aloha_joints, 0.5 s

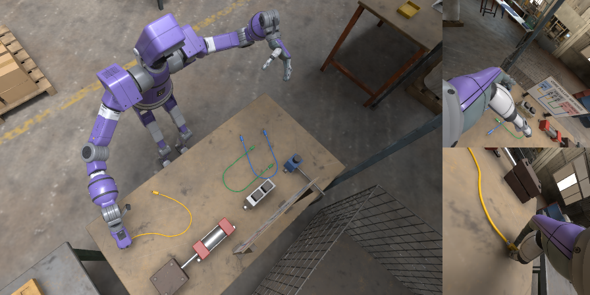R joints 44 55 -16 62 44 -46 -12, 522 -598 17, -2 -34 -94, 100 -7 0, 3, tips 16 34 124, 16 59 125, 6 45 63, -10 43 56. L joints 84 73 -9 103 89 -91 94, 466 351 514, 43 -78 -45, -73 -60 33, 96, tips 15 12 123, 21 -106 124, 4 -106 125, -13 -107 122. Torso joints 480. Base. Camera 834 -360 1404, -26 31 -92, 66 75 6
[1.458, 1.275, -0.149, 1.796, 1.548, -1.584, 1.644, 1.00, 0.015, 0.012, 0.123, 0.021, -0.106, 0.124, 0.004, -0.106, 0.125, -0.013, -0.107, 0.122, 0.772, 0.960, -0.273, 1.078, 0.771, -0.801, -0.212, 0.04, 0.016, 0.034, 0.124, 0.016, 0.059, 0.125, 0.006, 0.045, 0.063, -0.010, 0.043, 0.056, 0.480, 0.000, 0.000, 0.000]

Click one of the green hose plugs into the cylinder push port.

[1.458, 1.275, -0.149, 1.796, 1.548, -1.584, 1.644, 1.00, 0.015, 0.012, 0.123, 0.021, -0.106, 0.124, 0.004, -0.106, 0.125, -0.013, -0.107, 0.122, 0.592, 1.017, -0.178, 1.270, 0.581, -0.914, 0.176, 0.00, 0.017, 0.055, 0.116, 0.020, 0.038, 0.116, 0.006, 0.045, 0.062, -0.010, 0.043, 0.056, 0.480, 0.000, 0.000, 0.000]
